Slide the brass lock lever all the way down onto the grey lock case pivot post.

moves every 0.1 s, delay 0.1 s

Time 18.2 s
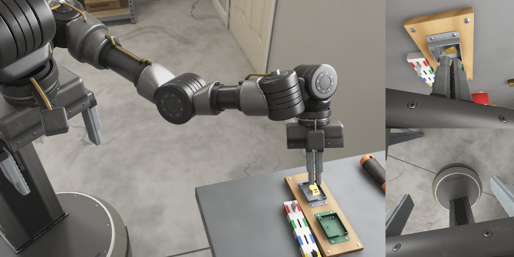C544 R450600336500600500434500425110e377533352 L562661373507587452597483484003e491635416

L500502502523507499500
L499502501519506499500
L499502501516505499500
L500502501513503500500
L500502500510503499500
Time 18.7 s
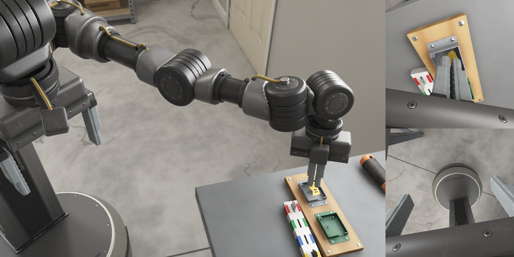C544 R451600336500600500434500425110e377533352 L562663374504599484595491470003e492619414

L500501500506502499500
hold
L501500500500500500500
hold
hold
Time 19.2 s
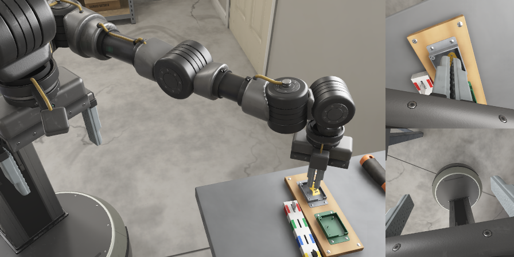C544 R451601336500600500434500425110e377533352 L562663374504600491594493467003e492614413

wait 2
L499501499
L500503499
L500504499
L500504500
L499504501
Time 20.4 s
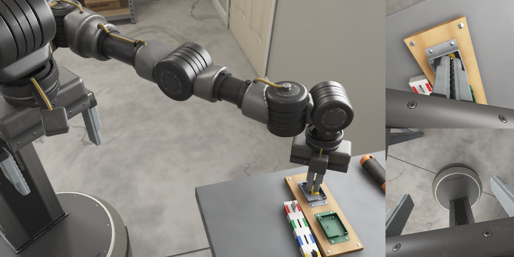C544 R451601336500600500434500425110e377533352 L562666374504600491594493467003e492615413

hold
hold
L500499500
L500496500
L500491500
L499486501
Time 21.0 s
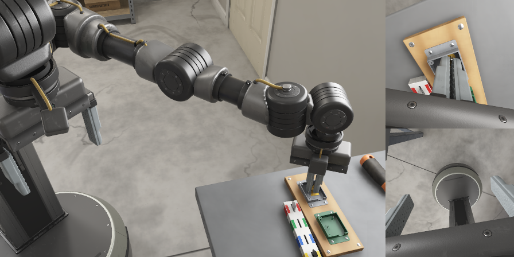C544 R451601336500600500434500425110e377533352 L562667374504600491594493467003e492615413

L497480503
L493478504500500500540
L491476505500500500540
L490475505500500500540e497492496
L491477505500500500540e497484495
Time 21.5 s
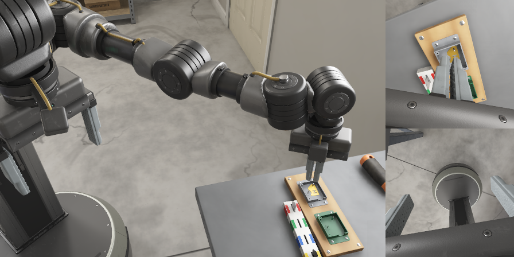C544 R450600336500600500434500425110e377533352 L560657375505599491594492467011e491613412

L492480504501500501540e496477495
L494485503501500501540e497482497
L496490502501500500540
L498496502500500500540
L499499501500500500530
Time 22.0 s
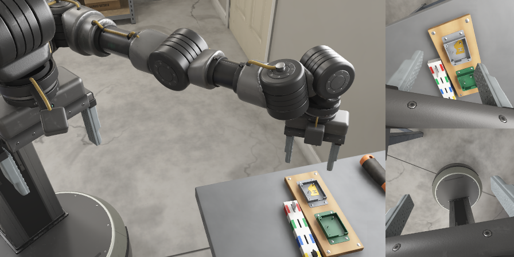C544 R450600336500600500434500425110e377533352 L557649377505599491594493467080e490606411

hold
hold
hold
hold
hold
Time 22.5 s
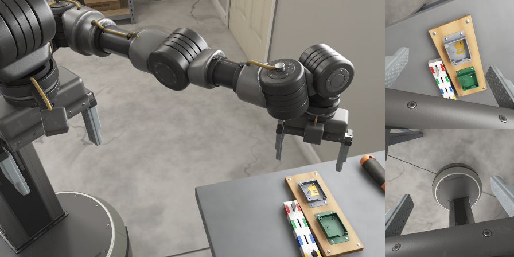C544 R450600336500600500434500425110e377533352 L557648377505599491594493467110e490606411

hold
hold
hold
hold
hold
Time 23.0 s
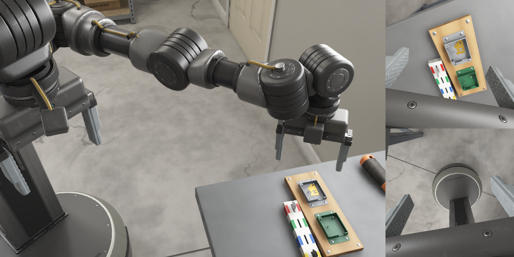C544 R450600336500600500434500425110e377533352 L557648377505599491594493467110e490606411

done
